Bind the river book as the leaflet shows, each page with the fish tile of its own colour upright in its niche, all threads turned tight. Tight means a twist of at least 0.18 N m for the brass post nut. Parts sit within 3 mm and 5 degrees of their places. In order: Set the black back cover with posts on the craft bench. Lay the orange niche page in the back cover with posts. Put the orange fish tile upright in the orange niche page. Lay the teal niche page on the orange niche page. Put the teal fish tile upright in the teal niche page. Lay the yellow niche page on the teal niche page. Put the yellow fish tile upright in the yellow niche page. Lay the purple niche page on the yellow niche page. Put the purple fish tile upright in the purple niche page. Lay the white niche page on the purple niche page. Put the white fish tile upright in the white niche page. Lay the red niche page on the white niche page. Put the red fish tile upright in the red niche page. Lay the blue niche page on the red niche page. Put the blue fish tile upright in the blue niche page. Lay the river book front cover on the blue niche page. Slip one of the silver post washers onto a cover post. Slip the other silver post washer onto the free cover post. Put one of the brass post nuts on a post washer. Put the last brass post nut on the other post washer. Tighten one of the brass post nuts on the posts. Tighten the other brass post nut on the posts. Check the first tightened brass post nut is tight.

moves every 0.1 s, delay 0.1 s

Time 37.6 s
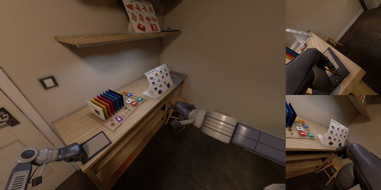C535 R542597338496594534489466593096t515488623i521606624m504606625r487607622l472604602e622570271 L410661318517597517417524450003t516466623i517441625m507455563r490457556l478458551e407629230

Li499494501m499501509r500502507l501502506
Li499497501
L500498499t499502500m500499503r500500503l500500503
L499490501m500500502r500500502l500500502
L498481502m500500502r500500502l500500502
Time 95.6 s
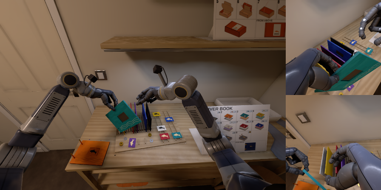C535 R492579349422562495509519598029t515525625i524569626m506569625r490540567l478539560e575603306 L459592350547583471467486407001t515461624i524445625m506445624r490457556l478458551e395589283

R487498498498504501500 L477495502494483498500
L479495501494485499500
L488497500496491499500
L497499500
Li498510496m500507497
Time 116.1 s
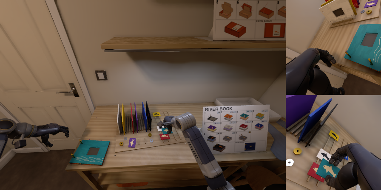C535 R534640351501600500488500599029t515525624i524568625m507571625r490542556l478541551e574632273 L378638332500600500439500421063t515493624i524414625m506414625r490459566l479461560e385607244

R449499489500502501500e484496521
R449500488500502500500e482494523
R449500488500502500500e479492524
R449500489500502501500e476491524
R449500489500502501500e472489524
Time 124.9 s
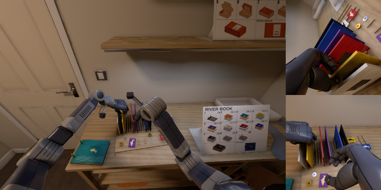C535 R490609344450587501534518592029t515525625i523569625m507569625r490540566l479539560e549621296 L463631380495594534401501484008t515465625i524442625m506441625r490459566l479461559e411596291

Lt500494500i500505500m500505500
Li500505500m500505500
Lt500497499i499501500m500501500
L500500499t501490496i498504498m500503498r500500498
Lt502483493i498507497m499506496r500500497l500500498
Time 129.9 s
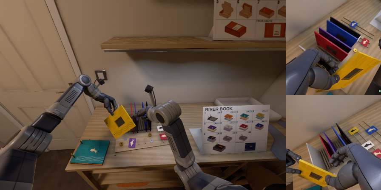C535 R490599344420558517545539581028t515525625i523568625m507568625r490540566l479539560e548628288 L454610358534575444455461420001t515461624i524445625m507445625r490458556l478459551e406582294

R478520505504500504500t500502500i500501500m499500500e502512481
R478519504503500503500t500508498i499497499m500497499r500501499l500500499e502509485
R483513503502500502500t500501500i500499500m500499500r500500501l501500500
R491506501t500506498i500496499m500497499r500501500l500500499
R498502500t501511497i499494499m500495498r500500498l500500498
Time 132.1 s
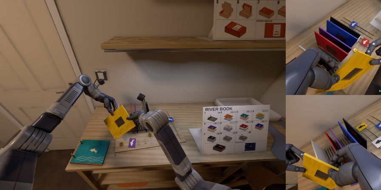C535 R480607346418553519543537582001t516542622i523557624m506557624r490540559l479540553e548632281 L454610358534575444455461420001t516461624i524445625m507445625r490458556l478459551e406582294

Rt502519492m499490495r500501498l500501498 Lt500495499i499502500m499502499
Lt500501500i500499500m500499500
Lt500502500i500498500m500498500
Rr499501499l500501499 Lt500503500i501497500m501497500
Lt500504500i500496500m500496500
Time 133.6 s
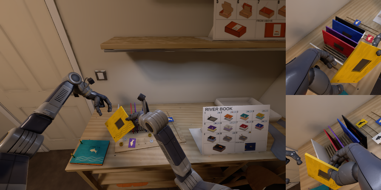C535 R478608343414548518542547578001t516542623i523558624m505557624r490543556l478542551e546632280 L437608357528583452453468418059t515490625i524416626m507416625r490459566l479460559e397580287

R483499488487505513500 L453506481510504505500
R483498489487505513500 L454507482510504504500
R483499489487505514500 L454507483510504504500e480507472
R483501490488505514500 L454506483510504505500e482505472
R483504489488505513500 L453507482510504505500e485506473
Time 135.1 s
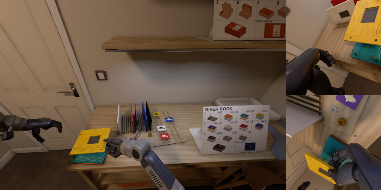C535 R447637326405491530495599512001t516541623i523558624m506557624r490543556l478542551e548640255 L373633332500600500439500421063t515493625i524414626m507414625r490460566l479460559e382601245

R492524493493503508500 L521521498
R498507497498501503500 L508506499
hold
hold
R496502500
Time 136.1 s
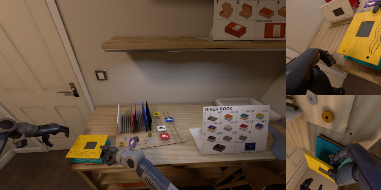C535 R441647325407485534487599507001t516541623i523557624m506557624r490543556l478542551e548641254 L378638332500600500439500421063t515493625i524414626m507414625r490460566l479460559e384604243

hold
hold
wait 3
R502499500
hold
hold
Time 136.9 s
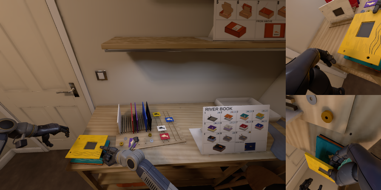C535 R441647325407485534487599507001t516541623i523557624m506557624r490543556l478542551e548641254 L378638332500600500439500421063t515493625i524414626m507414625r490460566l479460559e384604243

hold
R500499499
hold
R501502498
R501505498
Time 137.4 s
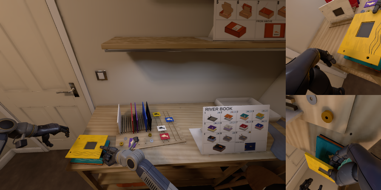C535 R441648325407485534487599507001t516541623i523557624m506557624r490543556l478542551e548641254 L378638332500600500439500421063t515493625i524414626m507414625r490460566l479460559e384604243

R501506499
R501505499t501521490i499492497m500491496
R501503499
hold
R501499500
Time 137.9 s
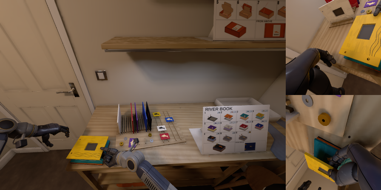C535 R441650325407485534487599507001t516541623i523557624m507557624r490543556l478542551e549641253 L378638332500600500439500421063t515493625i524414626m507414625r490460566l479460559e384604243

hold
L503499498500499500500
R501499499 L513500497501492501500
L523501497501486502500
L529501496501483503500
L530501496501483503500
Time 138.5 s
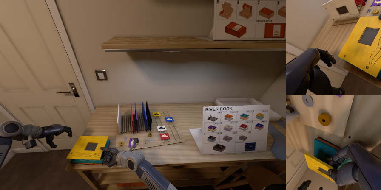C535 R441650325407485534487599507001t516541623i523557624m507557624r490543556l478542551e549641253 L386639331497600501454499411063t515493625i524414626m507414625r490460566l479460559e387611237

L529502497501483503500e511514488
L528504497501483503500e511513491
L529506496501483503500
L529509497501483502500
L525514497501485502500
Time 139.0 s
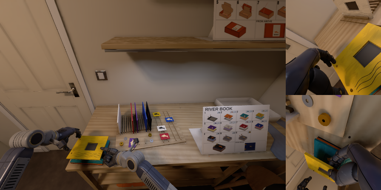C535 R441650325407485534487599507001t516541623i523557624m507557624r490543556l478542551e549641253 L401642330492600501485500401063t515493625i524414626m507414625r490460566l479460559e395620233

L519518498501489502500
R501501499501499498500 L511516498501494501500
R500503499501499495500t502522489i499493498 L504513499
R499503499501500494500 L501512499
R499502499500500492500t501517493i499495499m499493497 L500511499
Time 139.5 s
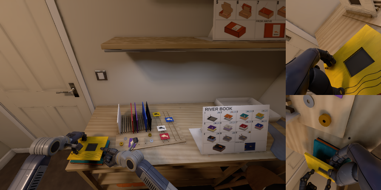C535 R441652325406491533493599508001t516541623i523558624m507557624r490543556l478542551e548640255 L406651330490600501496501400063t515493625i524414626m507414625r490460566l479460559e402626230

R500500499500500488500t500506498i500498499m500497499 L501506499
R500499499500500484500t500499500i500500499m500501500
R500500499499500481500t500498500i500502500m500502500 L501503499e498499500
R501499500499500481500t500497500i500503500m500503500 L501506499
R501500500499500481500 L501507499
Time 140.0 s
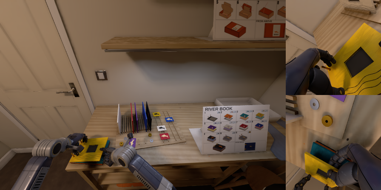C535 R440653325408520533523597507006t516539623i523560625m507559624r490543556l478542551e541638263 L406654330490600501496501400063t515493625i524414626m507414625r490460566l479460559e403626229

R502501500499500482500m500502500 L501507499
R506504499499500485500 L501504499
R511508498500500490500
R512508498500500495500m500499500
R512507499i499499499 L501497499
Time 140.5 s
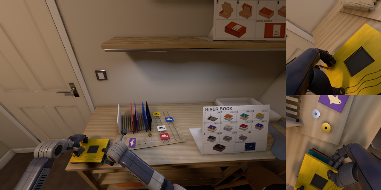C535 R444657325415541532545589506009t516537623i523562625m507561625r490543556l478542551e537636267 L406656330490600501496501400063t515493625i524414626m507414625r490460566l479460559e404627229

R516503499i500498500 L501485499
R521498498t500497500i500498500r500499501l500499501 L501472499
R521483498500500504500t499496501i501500501m500501501r500499502 L501466499
R517472498500500507500t499495501m500502501r500498506l500499504 L502468499
R510479499500500505500i500502501r500499504l501497505 L502480499
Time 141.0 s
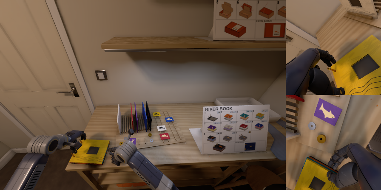C535 R453651324413537532541591506012t515534624i524561625m507561625r490542558l478541552e542639263 L406643330490599501496501400063t515493625i524414626m507414625r490460566l479460559e398623233

Rl501498506
Rr500498503l500500503 L501499500
Rt500499500r500498503l500501503
Rr500499503l501500502
Rr500500502l501500502 L501499499
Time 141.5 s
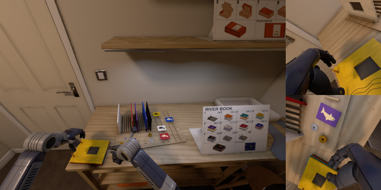C535 R454650324412536532539592506016t515531624i523562625m507562625r490539564l479539559e542639262 L406642330490600501496501400063t515493625i524414626m507414625r490460566l479460559e398622233

hold
Rr500501501l500500501
R501500499r500501501
Rr500501501
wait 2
R505476502501498499500t500492500i500509500m500509500 L495499499499503500500
R508453506502496497500t500485500i500516500m500516500e490491525 L490498500499507499500e490490499
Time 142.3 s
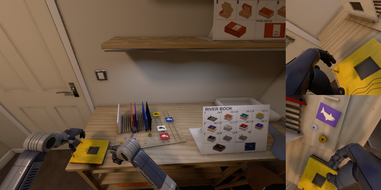C535 R454649324412536532540592506016t515531624i523562625m507562625r490540566l479539560e541638264 L406642330490600501495500400063t515493625i524414626m507414625r490460566l479460559e397622233

R511446511503494496500t500486500 L487497501500508499500
R514449515504492494500 L487497500500508499500
R518455519505489492500 L488498500500508499500
R522464523506487491500 L488497500500508499500
R524475526507486491500 L489497500499508499500
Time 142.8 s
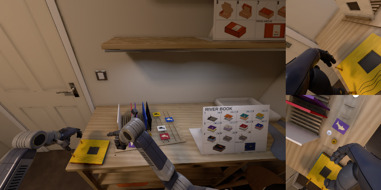C535 R462623332413544521548586520046t515516624i523578625m507578625r490540566l479539560e535630282 L399641330492600501480500402063t515493625i524414626m507414625r490460566l479460559e393617233

R525484526507486490500 L489498500499508499500
R524491525507486490500 L488498501500508498500
R523495525507485490500 L487497501500508499500
R524497525507485490500 L488497500500508499500
R524497525507486490500 L489497500500507499500
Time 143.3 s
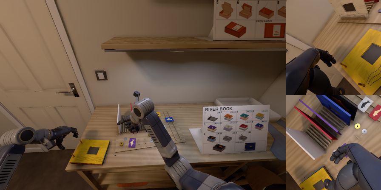C535 R475617346419558504554572544047t515516624i523578625m507578625r490540566l479539560e540623293 L392640331495600501465499406063t515493625i524414626m507414625r490460566l479460559e389613234

R523498525507486490500e515488517 L489498500499507499500e492489506
R523498525507486490500 L488498500499508499500
R524498525507486490500 L488497500500508499500
R523498524508486490500 L488497500500508499500
R523498524508486490500 L488498500499508499500
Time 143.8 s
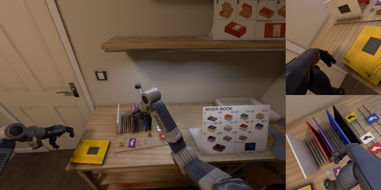C535 R487617360432573492550554567047t515516624i523578625m507578625r490540566l479539560e547616301 L385639331497600501451499413063t515493625i524414626m507414625r490460566l479460559e385608238

R523498524507486490500 L488497501500508499500
R523498524507486490500 L489497501500508499500
R523498524507486490500 L489497500499507499500
R523498524507486490500 L494498499500504499500
R523499524507486490500 L499499499
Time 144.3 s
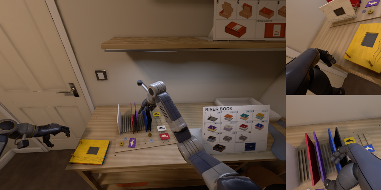C535 R500617374451586486538535586047t515516624i523578625m507578625r490540566l479539560e554609307 L378638332500600500439500421063t515493625i524414626m507414625r490460566l479460559e383604242

R523499523508486490500 L501499499500500500500
R523498523508486490500 L501499499
R523499523507486490500
R522501523507486490500
R522504523507486490500e511489505
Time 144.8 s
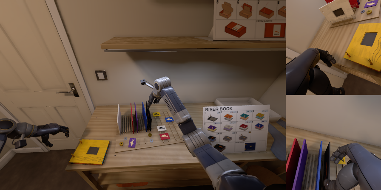C535 R513617388472595488517518597047t515516624i523578625m507578625r490540566l479539560e559603310 L378638332500600500439500421063t515493625i524414626m507414625r490460566l479460559e383604242

R522509523507486490500
R523518523508486490500
R522527522508487491500
R519538518506489492500
R514547513505491494500
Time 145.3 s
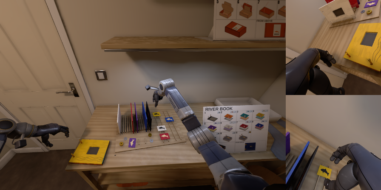C535 R525627401493600496493504600047t515516624i523578625m507578625r490540566l479539560e563602310 L378638332500600500439500421063t515493625i524414626m507414625r490460566l479460559e383604242

R510552509504493495500
R508550506503495497500
R504531503502498499500
R501511500
hold
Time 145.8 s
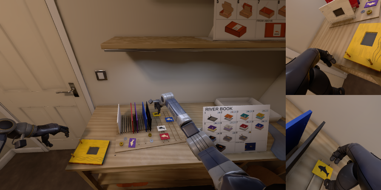C535 R530649406500600500484500599047t515516624i523578625m507578625r490540566l479539560e562607307 L378638332500600500439500421063t515493625i524414626m507414625r490460566l479460559e383604242

hold
R501499498500500500500
hold
R501508501
R500524506
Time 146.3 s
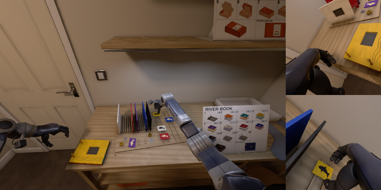C535 R530651406500600500484500599047t515516624i523578625m507578625r490540566l479539560e562607307 L378638332500600500439500421063t515493625i524414626m507414625r490460566l479460559e383604242

R500528506
R500519503
R501509500
hold
R501500498
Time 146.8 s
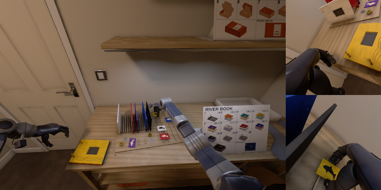C535 R530660408500600500484500599047t515516624i523578625m507578625r490540566l479539560e559607308 L378638332500600500439500421063t515493625i524414626m507414625r490460566l479460559e383604242

hold
Rt500506500i500495500m500495500
hold
Ri500495500m500495500
Rt500499500i500499500
Rt501503499i500498499m500498499l500500499
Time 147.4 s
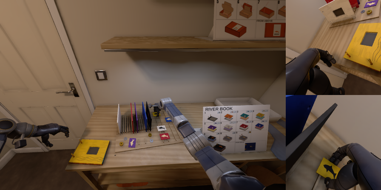C535 R530660408500600500484500599039t515520624i523574626m507574626r490540566l479539560e559607308 L378638332500600500439500421063t515493625i524414626m507414625r490460566l479460559e383604242

Rt501507499i500497499m500497499r500500498l500500498
Rt501508499r500500497l501500497
Ri500497500m499497499
Rr500500497l501500497
Rt500505500i500497500m500497500r500500497
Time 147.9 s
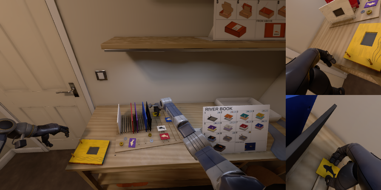C535 R530659408500600500484500599031t515525624i523571625m506571624r490540563l479539557e559607308 L378638332500600500439500421063t515493625i524414626m507414625r490460566l479460559e383604242

Rt500506499m500496499l500500498
R501498499t500507499i500497500r500501497l500501498
R501493498t500508499i500497500m500496499l500501498
R499480498r499501497l500501498
R497465496t501508498m500495499l500501498e507492504
